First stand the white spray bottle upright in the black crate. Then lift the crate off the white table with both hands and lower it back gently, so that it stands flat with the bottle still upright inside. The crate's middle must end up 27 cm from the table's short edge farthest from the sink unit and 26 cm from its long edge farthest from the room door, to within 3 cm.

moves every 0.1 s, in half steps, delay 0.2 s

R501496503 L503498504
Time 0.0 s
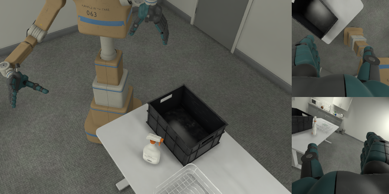C549 R342782493571507430436463432156t500404681i543593684m514593684r486593684l457593684e327762616 L510705538500600499402500519156t500597680i543407683m514407683r486407683l457407683e546621611

hold
L505494498497496501500
L512490491495490502500
L519486483492484502500
L524482472489478503500
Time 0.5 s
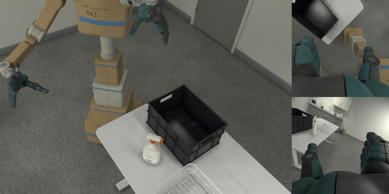C549 R342782493571507430436463432156t500404681i543593684m514593684r486593684l457593684e327761616 L511705536499600498401500515156t500597680i543407683m514407683r486407683l457407683e548622611

L529478464485472506500
L533476457483466506500
L540474452482462508500
L546472445480456512500
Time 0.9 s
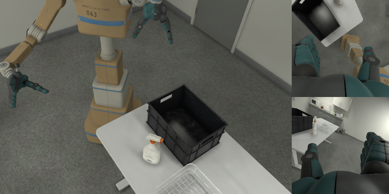C549 R342782493571507430436463432156t500404681i543593684m514593684r486593684l457593684e327761616 L517701527497599487400496494156t500597680i543407683m514407683r486407683l457407683e556629611

L552474439480448516500
L557476438480444519500
L562478438479442521500
L563482436480438523500
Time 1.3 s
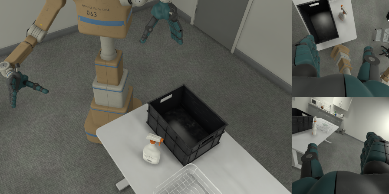C549 R342781493571507430436463432156t500404681i543593684m514593684r486593684l457593684e327761616 L528695513493596471411481458156t500597680i543407683m514407683r486407683l457407683e567642607

L564488437483436527500
L565492440485434531500e527568472
L561500443487434532500e525578468
L558510445489436533500e519578465
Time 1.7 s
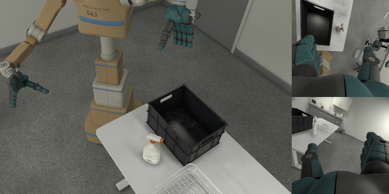C549 R342781493571507430436463432156t500404681i543593684m514593684r486593684l457593684e327761616 L541693497490589456447458426156t500597680i543407683m514407683r486407683l457407683e576658601

L553516449492440532500e514580462
L547522455493442533500e510580457
L541524459494446531500
L532528463496452528500
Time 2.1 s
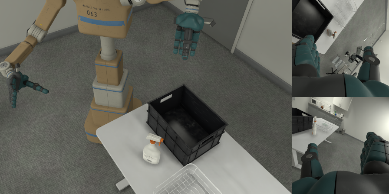C549 R342781493571507430436463432156t500404681i543593684m514593684r486593684l457593684e327761616 L553696483490584447498446416156t500597680i543407683m514407683r486407683l457407683e579672594

L524526470498458524500
L516526475499464522500
L513522480499470518500
L508516486499476513500
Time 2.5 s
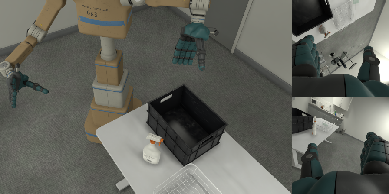C549 R342781493571507430436463432156t500404681i543593684m514593684r486593684l457593684e327762616 L559703475491582443537450422156t500597680i543407683m514407683r486407683l457407683e579684587

L506510494500484509500
L503504499498492504500
hold
hold
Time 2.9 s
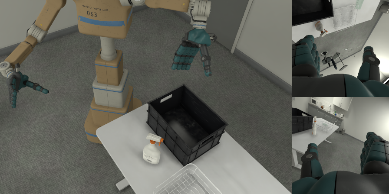C549 R342781493571507430436463432156t500404681i543593684m514593684r486593684l457593684e327762616 L561707471492581442550453427156t500597680i543407683m514407683r486407683l457407683e578689584

hold
hold
hold
L497496510
L498494512
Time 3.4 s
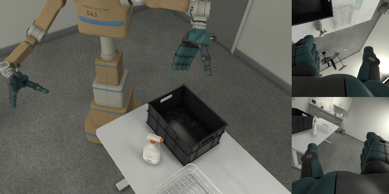C549 R342781493571507430436463432156t500404681i543593684m514593684r486593684l457593684e327762616 L561707471493581442550453427156t500597680i543407683m514407683r486407683l457407683e578689584

hold
hold
hold
hold
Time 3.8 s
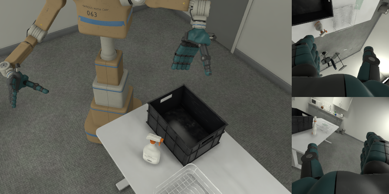C549 R342781493571507430436463432156t500404681i543593684m514593684r486593684l457593684e327762616 L561706472493581442550453428156t500597680i543407683m514407683r486407683l457407683e579687585

L492508502501492503500t500495500i500505500m500505500r500505500l500505500
L485520498502484508500t500490500i500510500m500510500r500510500l500510500
L478532495503474511500t500488500i500512500m500512500r500512500l500512500
L473542492504466514500t500489500i500511500m500511500r500511500l500511500
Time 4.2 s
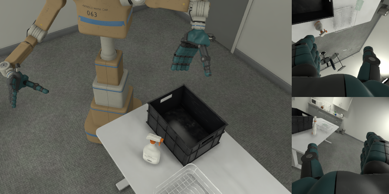C549 R342781493571507430436463432156t500404681i543593684m514593684r486593684l457593684e327762616 L560709471494582442556455430155t500592681i543412684m514412684r486412684l457412684e578690583

L467552486504460518500t500490499i500511500m500511500r500511500l500511500
L463558484505456519500t500490500i500511500m500511500r500511500l500511500
L464560482507452520500t500490500i500511500m500511500r500511500l500511500
L462560481506452522500t500490500i500511500m500511500r500511500l500511500
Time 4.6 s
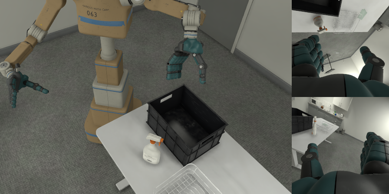C549 R342781493571507430436463432156t500404681i543593684m514593684r486593684l457593684e327762616 L553721467500583445579466449128t500580681i543426684m514426684r486426684l457426684e573704575

L462560481505454519500t500490500i500511500m500511500r500511500l500511500
R500496504 L464560482505454519500t500490500i500511500m500511500r500511500l500511500
L464558482505454519500t500490500i500511500m500511500r500511500l500511500
L466560483505454519500t500490500i500511500m500511500r500511500l500511500
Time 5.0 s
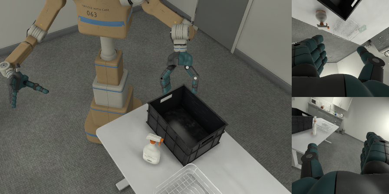C549 R342782493571507429436463432156t500404681i543593684m514593684r486593684l457593684e327762616 L545735462506587450597482481104t500569681i543439684m514439684r486439684l457439684e562719565

L464560482506454522500t500490500i500510500m500510500r500510500l500510500
L465560481506454522500t500490500i500505500m500505500r500505500l500505500
L465560481505454519500t500490500i500504500m500504500r500504500l500504500
L465560481505452519500t500499500i500501500m500501500r500501500l500501500
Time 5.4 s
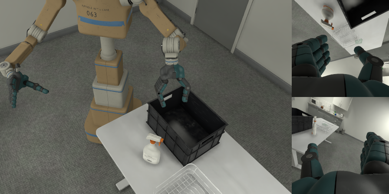C549 R342782493571507429436463432156t500404681i543593684m514593684r486593684l457593684e327762616 L537750457509590458599498516083t500559681i543450684m514450684r486450684l457450684e549730557

L465560481505454519500t500492499i500506499m500506499r500506499l500506499
L465560481505454521500t500497500i500501500m500501500r500501500l500501500
L467560482505454521500t500496500
L468558480505454521500t500494499i500502500m500502500r500502500l500502500
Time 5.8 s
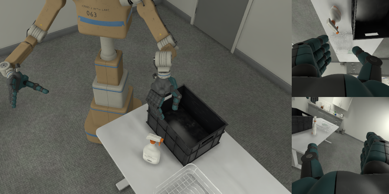C549 R342782493571507430436463432156t500404681i543593684m514593684r486593684l457593684e327762617 L529764452509594466585510551073t500553681i543454683m514454683r486454683l457454683e536735551

L469556481504456518500t500498500i500499500m500499500r500499500l500499500
L473552483502460517500
L477542487503468515500i500499500m500499500r500499500l500499500
L482532490502474513500
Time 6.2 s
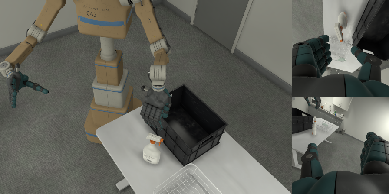C549 R342782493571507430436463432156t500404681i543593684m514593684r486593684l457593684e327762617 L522778447506596473561518577071t500550680i543453684m514453684r486453684l457453684e526736546

L488522493500480509500
L492516498499486506500
L496506503
L500498504499498502500
